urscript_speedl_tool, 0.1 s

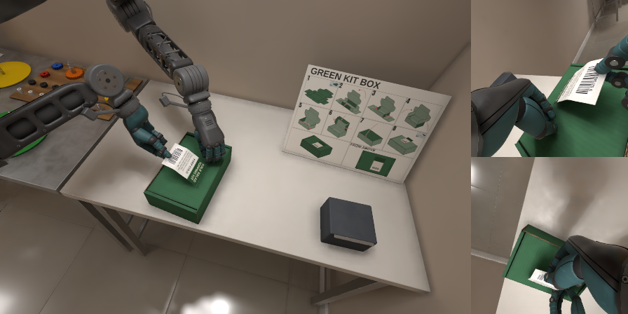R -148 499 382, 82 37 -43, -28 92 26, 0, tips 16 48 122, 16 59 124, 7 45 63, -11 43 56. L -50 564 431, -4 100 -4, -59 1 81, 6, tips 15 -36 124, 21 -58 125, 4 -56 124, -13 -58 122. Base. Camera 1455, 5 79 61, 100 -7 0

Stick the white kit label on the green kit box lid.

speedl(in_tool([0.000, -0.023, -0.005, 0.00, 0.00, 0.00]), a=5) # right
rq_move(253) # right
set_thumb([0.000, -0.011, 0.001]) # right
set_index([-0.003, 0.021, 0.001]) # right
set_middle([0.000, 0.000, 0.000]) # right
set_ring([0.000, 0.000, 0.011]) # right
speedl(in_tool([0.000, 0.000, 0.000, 0.00, 0.00, 0.00]), a=5) # left
rq_move(238) # left
set_thumb([0.000, 0.000, 0.000]) # left
set_index([0.000, 0.000, 0.000]) # left
set_middle([0.003, -0.016, 0.019]) # left
set_ring([0.000, 0.000, 0.000]) # left
set_base([0.000, 0.000, 0.00])
